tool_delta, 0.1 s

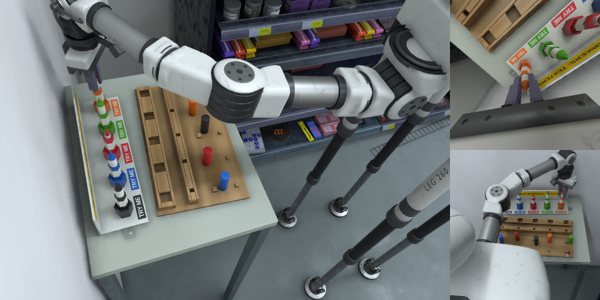R -243 664 630, 1 100 0, -14 0 -99, 16. Base. Camera 776, 9 82 56, 99 -11 0

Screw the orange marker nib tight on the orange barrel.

R499499500500500530515 B500500500
